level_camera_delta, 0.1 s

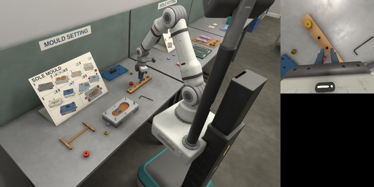R 53 821 1155, -1 100 0, 37 0 -93, 21. Base. Camera 885, 4 64 77, 100 -6 0

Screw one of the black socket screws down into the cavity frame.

R499501501500500499500 B500500500
